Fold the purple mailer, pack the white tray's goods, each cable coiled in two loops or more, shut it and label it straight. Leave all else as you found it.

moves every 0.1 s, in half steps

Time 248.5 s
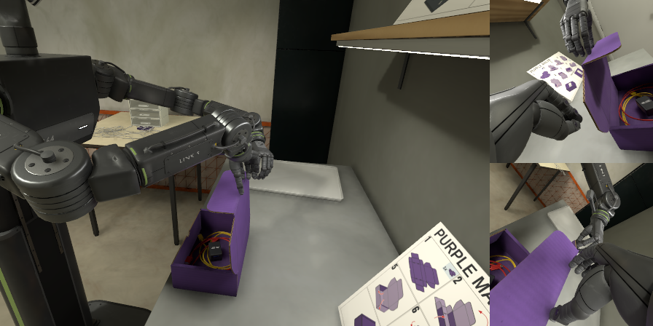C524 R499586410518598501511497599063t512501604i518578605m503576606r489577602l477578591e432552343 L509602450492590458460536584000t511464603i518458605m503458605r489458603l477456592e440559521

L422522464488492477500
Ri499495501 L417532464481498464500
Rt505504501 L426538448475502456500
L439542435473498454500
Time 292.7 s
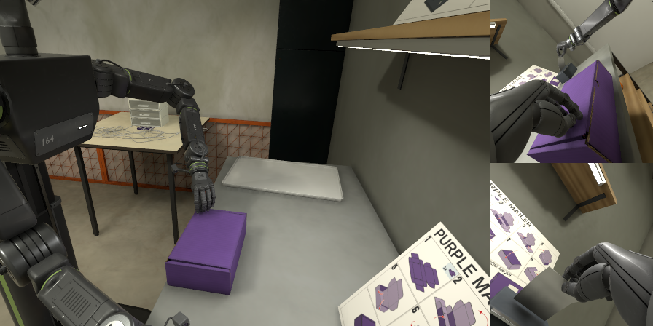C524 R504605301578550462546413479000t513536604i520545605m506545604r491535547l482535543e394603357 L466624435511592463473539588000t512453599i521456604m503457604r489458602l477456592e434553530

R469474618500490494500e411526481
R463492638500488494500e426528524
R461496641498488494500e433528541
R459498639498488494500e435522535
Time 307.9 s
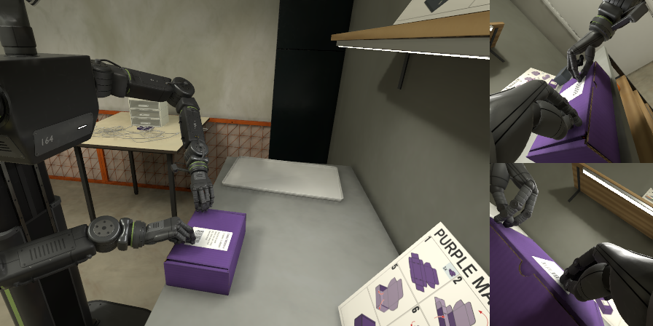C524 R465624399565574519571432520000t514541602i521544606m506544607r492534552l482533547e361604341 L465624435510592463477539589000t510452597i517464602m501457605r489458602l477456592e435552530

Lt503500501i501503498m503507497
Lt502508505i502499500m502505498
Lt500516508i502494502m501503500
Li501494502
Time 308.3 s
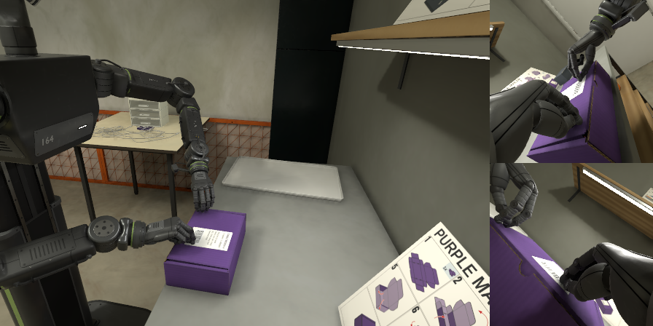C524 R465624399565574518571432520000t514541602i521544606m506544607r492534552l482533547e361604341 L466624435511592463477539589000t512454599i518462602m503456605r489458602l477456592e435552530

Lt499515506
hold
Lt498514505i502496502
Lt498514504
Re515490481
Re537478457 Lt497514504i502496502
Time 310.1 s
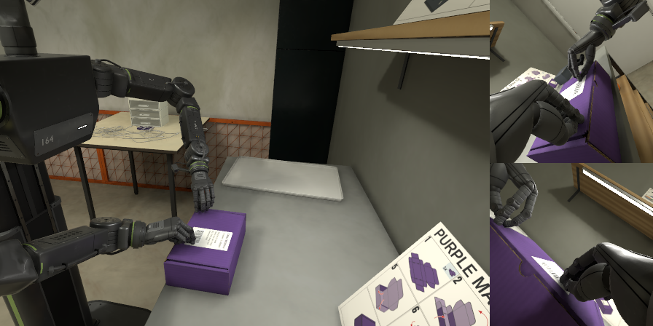C524 R465624399565573519571432520000t513541602i521544606m506544606r492534552l482533547e401576320 L466624435510592463477539589000t509464600i521460605m503456605r489458602l477456592e435552530

Re604418530
R501484492t500496501i499498499m500497498r500500501e590410525 L498518500t500493497i500503498m501506498
R499446486t499484503i501510501m500510500r500500502l501500501e560406503 L500516502t502482491i498508495m501509496
R487418465496492506500t499473503i501521501m501524501r500499502l501499502 L500512502t504478488i497512493m501511495
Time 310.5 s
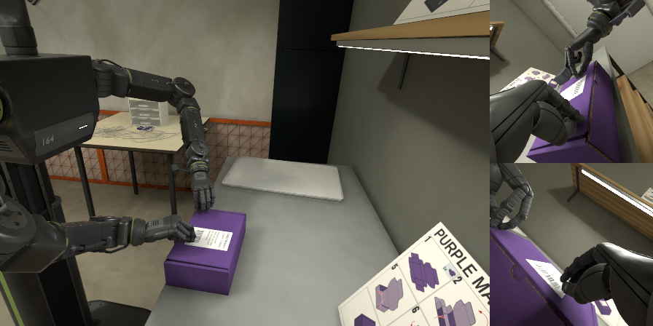C524 R465620398565574519571433520004t513532604i521549606m506548606r492534553l482533548e415563323 L466624435510592463477539589000t510461599i521462604m503457604r489458602l477456592e435552530

R465408437493480512500t499472502i500523500m500525500r500500502 L500510502t504481490i497510494m501510496
R445418408489468515500t500481500i499517499m499517499r500500502 L500508502t504482490i499511493
R430428386489460519500l500500501 L502506500i502510494
R421436376486454523500 Lt507482490
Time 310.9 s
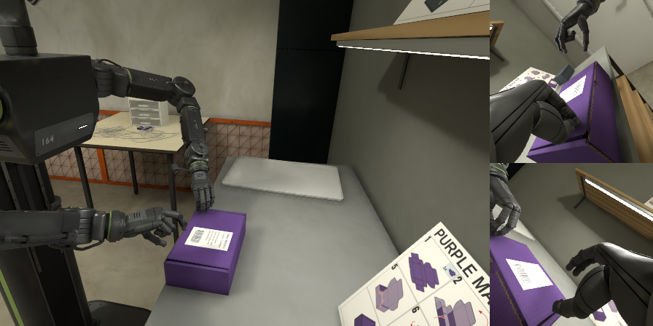C524 R457608383555580524572440536048t513509604i521570606m505570606r492534555l482532550e404544308 L466624435510592463476538589000t508459599i515464602m503456605r489458602l477456592e435551530

R415438371486452525500 L500504502i502510495
R420446386488456523500i499501500 L500502502t506485493i502507497m501510496
R435458411493464519500 L500500502t505493497i503503499m501508497
R447470430493472516500 Lt504501501i504498502m500506498
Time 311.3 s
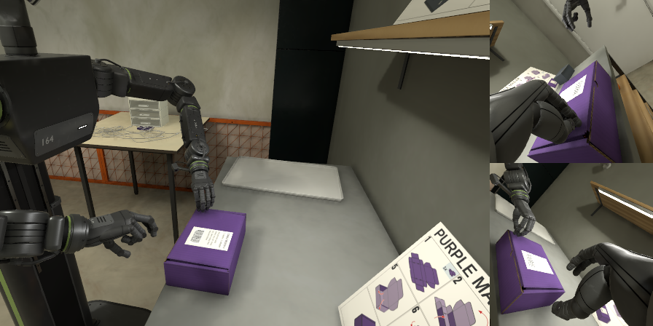C524 R445599366539587530567451556050t513508604i520571606m505571606r492534555l482532550e369535296 L466623435510593463476538589000t509460599i517464603m504455606r489458602l477456592e435551530

R459476439493476514500 Lt503508503i504494503m500504499
R462478441493478512500e411516505 L500500500
R471480458495484508500e444508504 L500498502i500497501
R482486477e470502504 L498498502
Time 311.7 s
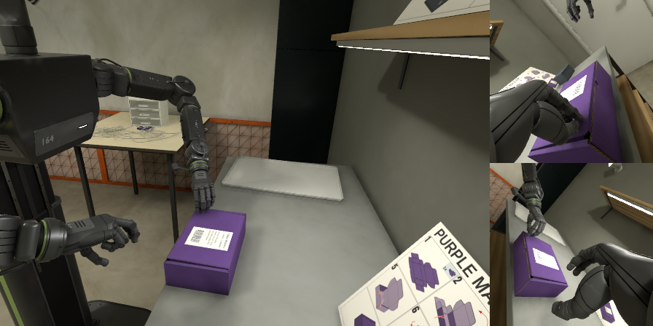C524 R440596357531590530563457564050t513508604i520571606m505571606r492534555l482532550e353538297 L466623435510593464476538590000t511465601i519458605m504458606r489458602l477456592e435551530

Re490500501 L498496502t501494498i499506498m500505498
L498492502t503485494i498510496m500506496
R496500500 L497466508t502492497i499503498m500500498r500495501l499496501
L495434518500498500500t501512502i500487502m499484502r500487501l498484502
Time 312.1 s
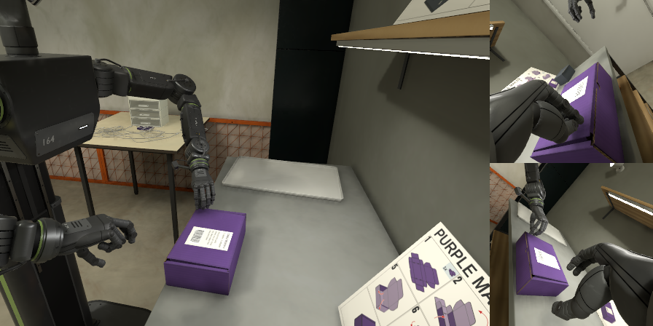C524 R439596357530591530563458565050t513508604i520571606m505571606r492534555l482532550e351538297 L466620436510593464476538590000t511462601i519461604m503457605r489455603l476454592e435549530

L488416549498492500500t501528504i501471503m499474501r500478501l500476501
L478414583496488498500t502529503i500472502m500479500r500477499
L473430594496486500500i498480498r500485499l501489499
L473446588496486500500t501508500i498490497m501493499r500492499l501493498
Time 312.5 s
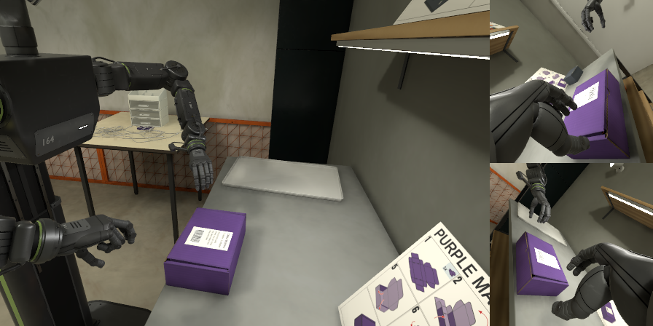C524 R439596357530590530563457565050t513508604i520571606m505571606r492534555l482532550e351538298 L463608447513592463471539587045t512491604i519433606m503434605r489431603l476431593e427538540

L478458577496488500500
L481464567496490500500i499498500e420480544
L481464565496490500500e406502543
L479464569496490500500e382528545
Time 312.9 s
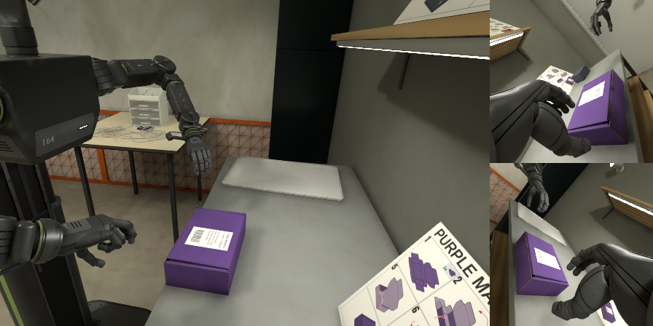C524 R439596357530590530563457565050t513508604i520571606m505571606r492534555l482532550e351538297 L461601459516591462466541585050t513492604i517429606m503429605r489429602l477427592e413534547

L476464574496488500500e365552540
L476464580498488500500e361554530
L481474565500490500500e394540516
L487484541e439516507
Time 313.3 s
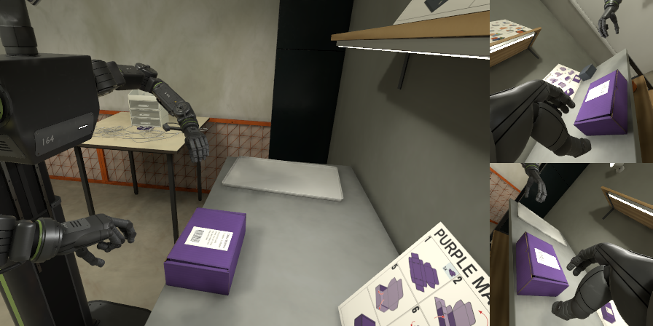C524 R439596357530590530563457565050t513508604i520571606m505571606r492534555l482532550e351538297 L457596470518590461461543582050t513492604i517429606m503429605r489429602l477427592e392541553

L495494518e474508502
Le492500501
hold
hold
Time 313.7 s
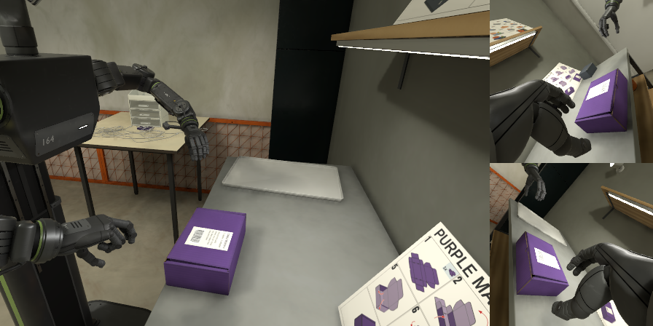C524 R439596357530591530563457565050t513508604i520571606m505571606r492534555l482532550e351538297 L458596471518591462461542582050t513492604i517429606m503429605r489429602l477427592e389542553

hold
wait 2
R496498502 L498498502
hold
hold
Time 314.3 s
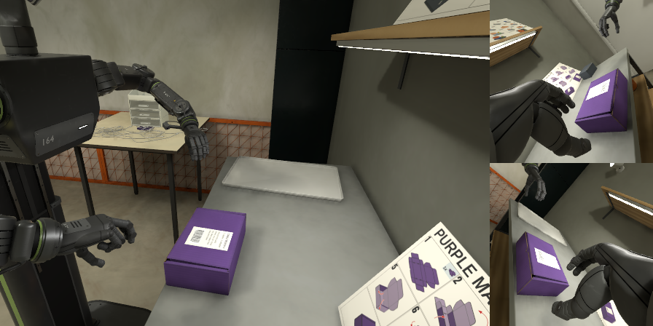C524 R439596357530591530563458565050t513508604i520571606m505571606r492534555l482532550e351538297 L457596471518591462461542582050t513492604i517429606m503429605r489429602l477427592e389542553

hold
hold
hold
hold
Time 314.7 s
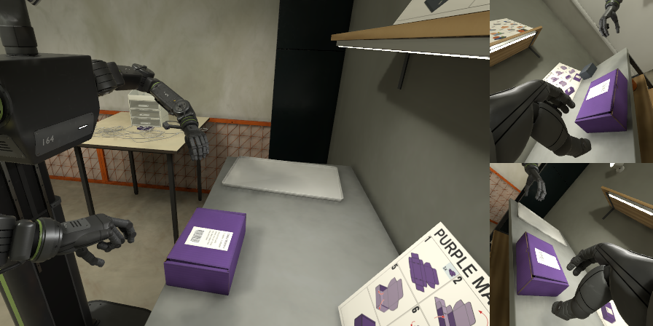C524 R439596357530591530563457565050t513508604i520571606m505571606r492534555l482532550e351538298 L457596471518591462461542582050t513492604i517429606m503429605r489429602l477427592e389542553

hold
hold
hold
hold
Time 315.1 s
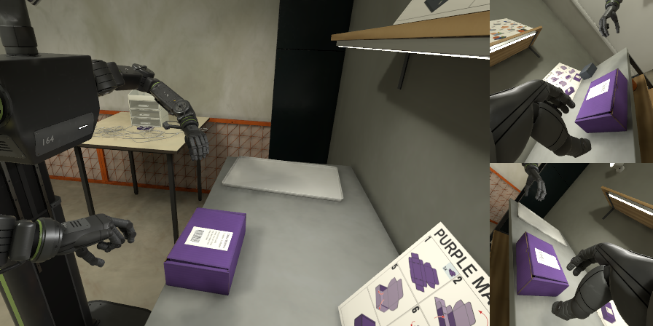C524 R439596357530591530563457565050t513508604i520571606m505571606r492534555l482532550e351538298 L457596471518591462461542582050t513492604i517429606m503429605r489429602l477427592e389542553

done
